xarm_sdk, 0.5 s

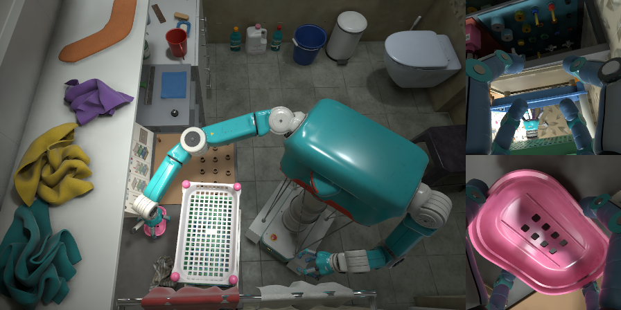R 559 -503 55, 5 -2 -100, -77 -63 -3, 118, tips 0 -66 123, 47 0 123, 0 66 123, -44 0 123. L 355 79 119, 37 -53 -76, 46 82 -34, 50, tips 0 32 123, 32 0 123, 0 -32 123, -32 0 123. Base. Camera 601 -95 1316, -35 -24 -91, -59 81 1
right.set_servo_cartesian([559.1, -502.9, 55.4, -178.2, -2.7, -50.9])
right.set_gripper_position(798)
right.move_thumb(0.0, -65.7, 122.7)
right.move_index(46.7, 0.0, 123.1)
right.move_middle(0.0, 66.1, 123.1)
right.move_ring(-44.0, 0.0, 123.0)
left.set_servo_cartesian([354.6, 79.3, 119.1, -155.9, 33.2, 164.4])
left.set_gripper_position(338)
left.move_thumb(0.0, 31.9, 123.3)
left.move_index(31.9, 0.0, 123.4)
left.move_middle(0.0, -31.6, 123.0)
left.move_ring(-32.0, 0.0, 123.2)
base.move(0.0, 0.0, 0.0)

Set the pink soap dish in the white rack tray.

right.set_servo_cartesian([471.2, -531.0, 115.8, -178.3, -2.7, -51.4])
right.set_gripper_position(696)
right.move_thumb(0.0, -44.6, 125.3)
right.move_index(23.4, 0.0, 119.3)
right.move_middle(0.0, 41.0, 126.2)
right.move_ring(-20.5, 0.0, 118.2)
left.set_servo_cartesian([354.3, 79.3, 119.2, -155.9, 33.3, 164.4])
left.set_gripper_position(340)
left.move_thumb(0.0, 31.7, 123.2)
left.move_index(32.1, 0.0, 123.5)
left.move_middle(0.0, -32.4, 122.9)
left.move_ring(-31.5, 0.0, 123.2)
base.move(0.1, -0.2, 0.0)
